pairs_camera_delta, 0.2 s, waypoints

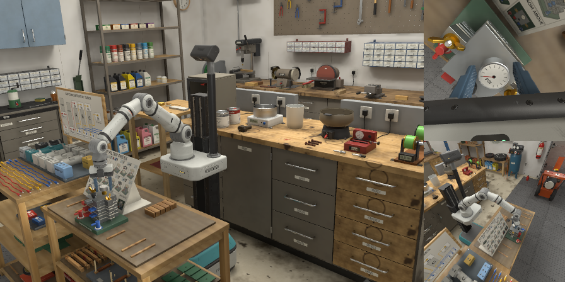R -545 240 1947, 5 96 29, 99 -9 14, 56. Base. Camera 954, -5 -96 -29

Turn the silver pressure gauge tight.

position x=-1 y=-29 z=-9 rotation rx=-0.1 ry=+0.1 rz=-0.1 | base forward=+0 left=+0 turn_left=+0.0
